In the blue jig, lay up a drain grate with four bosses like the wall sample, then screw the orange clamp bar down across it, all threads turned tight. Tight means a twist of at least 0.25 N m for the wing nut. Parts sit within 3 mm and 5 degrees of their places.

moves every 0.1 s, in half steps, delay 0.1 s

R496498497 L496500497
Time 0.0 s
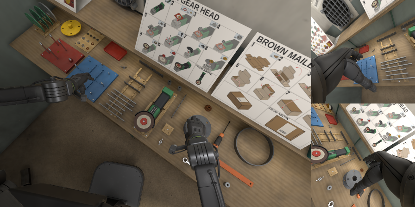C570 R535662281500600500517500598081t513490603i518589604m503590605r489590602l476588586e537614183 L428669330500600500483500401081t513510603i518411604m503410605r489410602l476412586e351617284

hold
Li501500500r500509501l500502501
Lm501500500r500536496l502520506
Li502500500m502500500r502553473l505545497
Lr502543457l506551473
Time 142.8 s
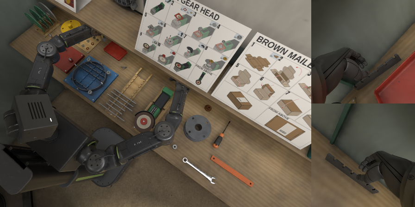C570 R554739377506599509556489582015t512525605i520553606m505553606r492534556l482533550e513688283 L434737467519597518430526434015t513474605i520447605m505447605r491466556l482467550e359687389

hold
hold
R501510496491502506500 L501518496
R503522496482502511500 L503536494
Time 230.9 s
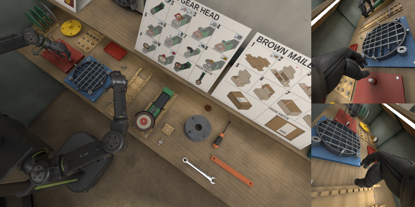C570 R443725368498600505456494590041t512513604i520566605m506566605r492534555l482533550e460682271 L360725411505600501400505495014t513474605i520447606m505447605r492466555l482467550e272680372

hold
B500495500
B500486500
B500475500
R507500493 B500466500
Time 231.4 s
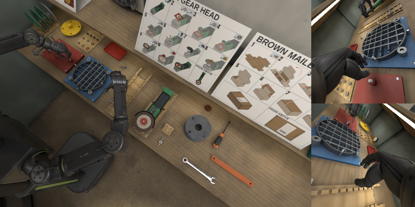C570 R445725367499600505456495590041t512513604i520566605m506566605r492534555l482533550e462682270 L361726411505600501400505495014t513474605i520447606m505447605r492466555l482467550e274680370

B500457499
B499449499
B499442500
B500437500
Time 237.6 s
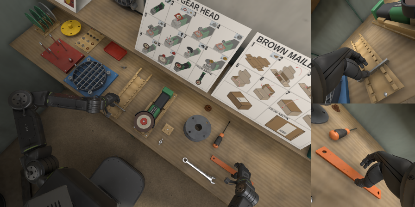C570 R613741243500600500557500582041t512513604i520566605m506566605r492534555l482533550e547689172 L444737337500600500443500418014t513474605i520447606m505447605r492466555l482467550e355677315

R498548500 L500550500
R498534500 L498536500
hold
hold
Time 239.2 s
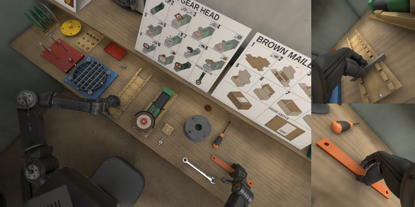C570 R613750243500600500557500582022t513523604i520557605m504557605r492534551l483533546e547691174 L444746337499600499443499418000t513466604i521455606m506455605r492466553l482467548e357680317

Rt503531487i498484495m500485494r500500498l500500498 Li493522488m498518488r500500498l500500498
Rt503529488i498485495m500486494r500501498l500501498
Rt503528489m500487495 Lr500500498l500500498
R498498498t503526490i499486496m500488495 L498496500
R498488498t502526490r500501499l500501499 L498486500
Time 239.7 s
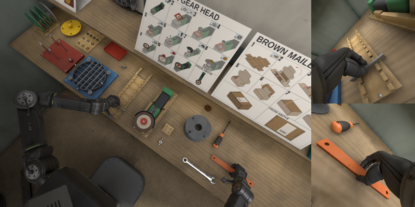C570 R613750243500600500557500582022t512523604i519557605m505557605r492535548l482534544e547691174 L444746337500600499443499418000t513466604i521455606m505455605r492467550l482467545e357680317

R498476498 L498474498r499499499l500499499
R498464500t502527489m500487495 L498466498
R496458499 L496464497
R494466499 L496472499
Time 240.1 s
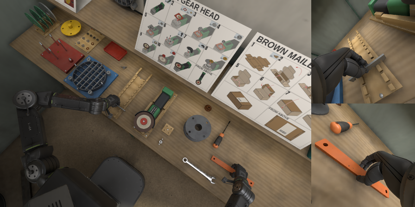C570 R613748243500600500557500582023t512522604i520557605m505558605r492535547l482534543e547690173 L444743337499600499443499418000t513466604i521455606m505455605r492466548l482466544e357679316

R496474499 Lr500499499l500499499
hold
Rt503526490m499487495r499501500l500501500
L496498499
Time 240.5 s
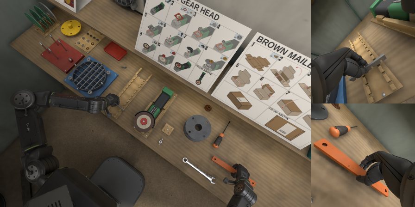C570 R613744243500600500557500582022t512522604i520557605m506558605r492535547l482534543e547689172 L444740337499600499443499418000t513466604i521456606m505455605r491465548l482465543e356678316

hold
hold
hold
Rt504525491i498487496m499488495
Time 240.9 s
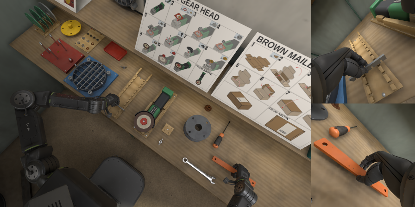C570 R613744243500600500557500582023t512522604i520557605m506558605r491536547l482535543e547689172 L444740337499600499443499418000t513466604i521456606m505455605r492465547l482465543e356678316

L496498501
hold
hold
hold
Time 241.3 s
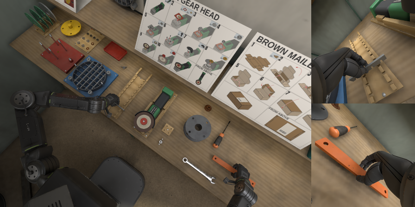C570 R613744243500600500557500582023t513522604i520557605m506558605r491536547l482535543e547689172 L444740337499600499443499418000t513466604i521456606m505455605r492465547l482465543e356678316

hold
R486474509t503526490m499488495 L500482502502514498500e493492497
R471454523 L503468507502528498500e487488493
R449438543 L504454511502540498500e482486490
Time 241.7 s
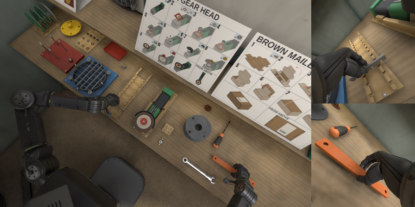C570 R613744243500600500557500582023t513522604i520557605m506558605r491536547l482535543e547689172 L444739337499600499442499418000t513466604i521456606m505455605r492465547l482465543e356678316

R432432558 L504450511500546498500e483486491
R419432572t503527489i498486495m499487494 L504448511500548498500e485486491
R414432577 L504448511501548496500e489486492
R409438582 L506448511503548496500
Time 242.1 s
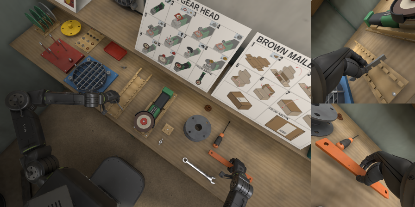C570 R604734251500600500557500582023t513522604i520557605m505557605r491536547l482535543e547685172 L445732339500600500425500434000t513466604i521456606m505455605r492465547l482465543e353676314

R406444584498500500500t503529488i498485495 L506452511503544496500
R404452585e503470547 L502464509503532496500
R404458587t503530487m500486494
R404464585
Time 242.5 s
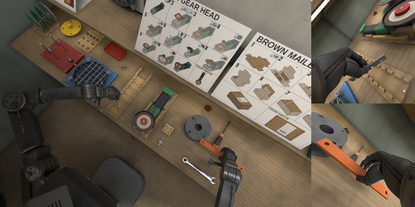C570 R590726265500600499557500582022t513522604i520557605m504557605r491536547l482535543e547682176 L446725341501600501411502454000t513466604i521456606m505455605r492465547l482465543e351674313

R407468582
R419470572
R434476556
R456482536
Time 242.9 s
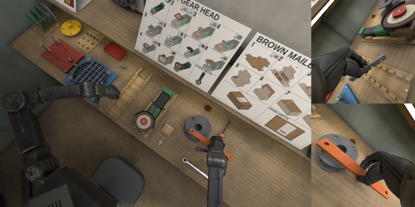C570 R576722278500600499557501582022t513522604i520557605m505557605r491536547l482535543e547678185 L446724341502600501410503457000t513466604i521456606m505455605r492465547l482465543e351675313

hold
hold
hold
R496494499t503529488m500487495
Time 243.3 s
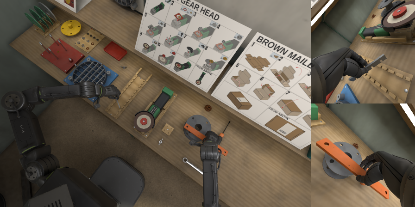C570 R570720283500600499557501582022t513522604i520557605m505557605r491536547l482535543e547677188 L446724341502600501410503457000t513466604i521456606m505455605r492465547l482465543e351675313

L498498498
hold
hold
Rt503528489 Lt506464477i493523487m498518489r500499499
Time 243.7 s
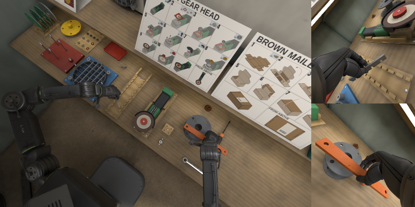C570 R570720283500600499557501582022t512522604i520557605m505557605r491536547l482535543e547677188 L446724341502600501410503457000t513466604i521456606m505455605r492465547l482465543e351675313

L499498496500500502500
hold
hold
Rt502527489i498486496m499487495
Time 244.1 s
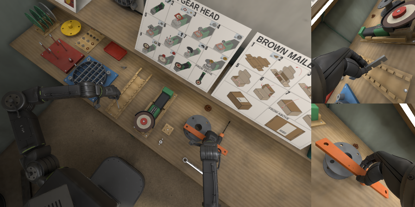C570 R570720283500600499557501582022t512522604i520557605m505557605r491536547l482535543e547677188 L446724341502600501410502457000t512466604i520456606m506454605r492464547l482465543e351674313

Li494521488m497519487
hold
hold
Rt503526490 B500503500
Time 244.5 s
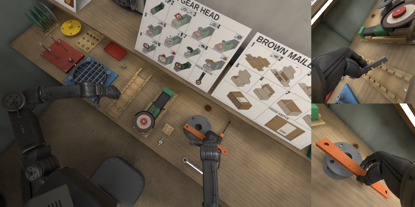C570 R570720283500600499557501582023t512523604i519557605m505558605r491536547l482535543e547677188 L447724341501600501410502457000t511466604i520457606m506454605r492464547l482465543e352674313

B500510500
R496494499500500498500 B500521500
Lt509464477m497520487 B500532500
B500542500
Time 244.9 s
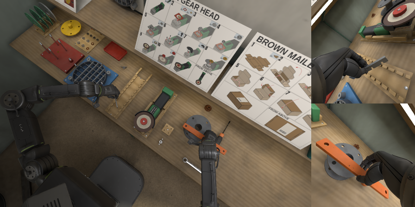C570 R568720284500600499557501582023t512522604i519557605m505558605r491536547l482535543e543677191 L444724343501600501410501457000t511466604i520457606m506454605r492464547l482465543e348674315

B500550500
B500557500
B500563500
B500567500
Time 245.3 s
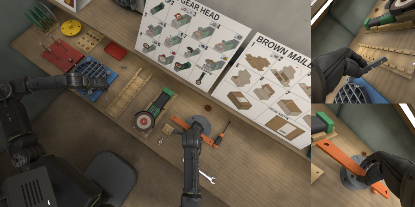C570 R550720297501600499557500582023t512522604i519557605m505558605r491536547l482535543e526677202 L426724355501600501410502457000t511466604i520456606m506454605r492464547l482465543e331675327

Rt502525490m500488495 B500568500
B500568501
B500566501
B500563500
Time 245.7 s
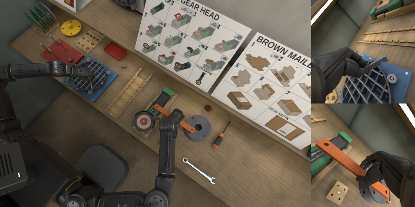C570 R526720313501600499557500582023t512522604i519557605m505558605r491536547l482535543e503677219 L402724371501600501410502457000t511466604i520456606m506454605r492464547l482465543e308674343

B500557500
B500550500
Lt509464477m498520486 B500541500
B500531500
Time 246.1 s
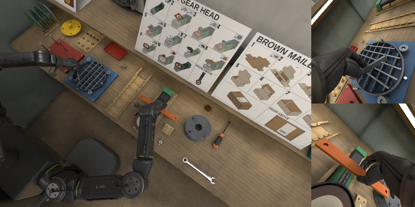C570 R505720328501600499557500582023t511522604i519557605m505558605r491536547l482535543e482677233 L381724386502600501410502456000t511466604i520456606m506454605r492464547l482465543e287674357

B500520500
B500509500
hold
hold
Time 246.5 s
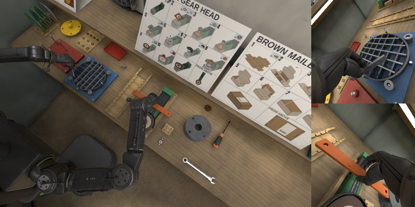C570 R497720333501600499557500582023t511522604i519557605m505558605r491536547l482535543e474677238 L374724391502600501410502456000t512466604i520456606m505455605r492464547l482465543e279674363

hold
hold
hold
hold
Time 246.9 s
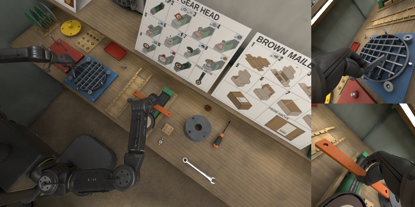C570 R498720333501600499557500582023t511522604i519557605m505558605r491536547l482535543e475677238 L374724390501600501410502457000t512466604i520456606m505455605r492464547l482465543e279674363

hold
R471492511 L502504502500514498500
R444490528 L503510507499528496500
R410488546 L504516511499540494500
